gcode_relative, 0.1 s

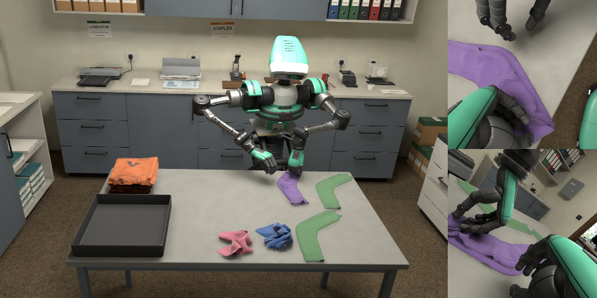R 492 -220 55, 28 25 -93, 68 63 38, 21, tips 15 29 124, 21 65 125, 4 65 125, -13 65 122, -28 68 110. L 451 -67 31, -42 34 -84, -65 54 54, 10, tips 15 -34 125, 21 -60 125, 4 -60 125, -13 -60 122, -28 -62 109. Base. Camera 2092 -903 1012, -87 23 -44, 25 97 3

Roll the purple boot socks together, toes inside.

T1 G91 G1 X0.0 Y0.0 Z0.0 A0.0 B0.0 C0.0 S20.8
T2 G91 G1 X-0.2 Y0.2 Z-0.3 A0.5 B0.4 C0.0 S15.0
T2 M100 (thumb) 0.0 1.7 0.0
T2 M100 (middle) 0.0 -1.1 0.0
T2 M100 (ring) 0.0 -1.7 0.0
T2 M100 (little) 0.0 -1.7 0.0
